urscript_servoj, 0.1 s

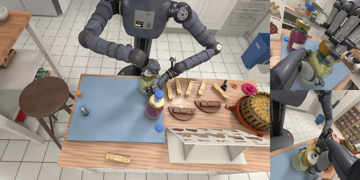R joints 87 11 -79 80 118 -82 -63, 446 77 191, 0 0 -100, -66 75 1, 59, tips 15 -4 125, 15 97 125, 6 44 74, -10 40 66, -21 39 59. L joints 19 57 -45 123 54 -19 73, 452 76 95, -2 -91 -41, -100 3 0, 89, tips 15 9 124, 21 -95 126, 4 -95 125, -13 -95 122, -28 -90 109. Torso joints 648. Base. Camera 999 43 874, -53 -4 -85, -14 99 4
servoj([1.5155, 0.1933, -1.3784, 1.4020, 2.0625, -1.4343, -1.0917]) # right
rq_move(97) # right
set_thumb([0.015, -0.004, 0.125]) # right
set_index([0.015, 0.097, 0.125]) # right
set_middle([0.006, 0.044, 0.074]) # right
set_ring([-0.010, 0.040, 0.066]) # right
set_little([-0.021, 0.039, 0.059]) # right
servoj([0.3352, 0.9983, -0.7893, 2.1484, 0.9383, -0.3347, 1.2792]) # left
rq_move(19) # left
set_thumb([0.015, 0.009, 0.124]) # left
set_index([0.021, -0.095, 0.126]) # left
set_middle([0.004, -0.095, 0.125]) # left
set_ring([-0.013, -0.095, 0.122]) # left
set_little([-0.028, -0.090, 0.109]) # left
set_torso([0.648])
set_base([0.000, 0.000, 0.0000])

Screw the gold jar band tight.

servoj([1.5185, 0.1957, -1.3808, 1.4108, 2.0533, -1.4230, -1.0768]) # right
rq_move(111) # right
set_thumb([0.015, -0.001, 0.125]) # right
set_index([0.015, 0.092, 0.125]) # right
set_ring([-0.010, 0.040, 0.065]) # right
servoj([0.3383, 1.0008, -0.7931, 2.1457, 0.9459, -0.3306, 1.2763]) # left
rq_move(59) # left
set_thumb([0.013, -0.026, 0.127]) # left
set_index([0.020, -0.073, 0.126]) # left
set_middle([0.004, -0.079, 0.124]) # left
set_ring([-0.012, -0.089, 0.122]) # left
set_little([-0.027, -0.090, 0.109]) # left
set_base([0.000, 0.000, 0.0001])
